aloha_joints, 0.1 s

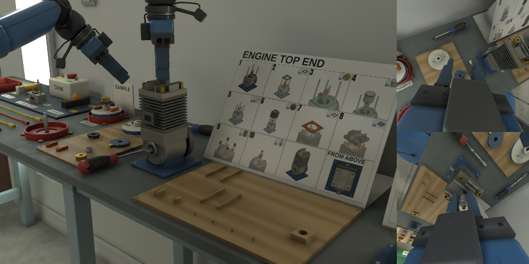R joints -31 53 40 0 -93 -108, 618 114 221, 0 0 -100, 65 76 0, 23. L joints 20 20 81 35 -78 -57, 650 295 189, 54 -40 -74, -59 -80 0, 45. Torso joints 798. Base. Camera -102 -605 415, 72 61 -31, 65 -76 0
[0.358, 0.357, 1.419, 0.610, -1.361, -0.998, 0.48, -0.549, 0.924, 0.699, 0.002, -1.624, -1.882, 0.25, 0.798, 0.000, 0.000, 0.000]

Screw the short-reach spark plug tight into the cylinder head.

[0.358, 0.357, 1.419, 0.610, -1.361, -0.998, 0.48, -0.549, 0.928, 0.691, 0.001, -1.620, -2.057, 0.00, 0.798, 0.000, 0.000, 0.000]
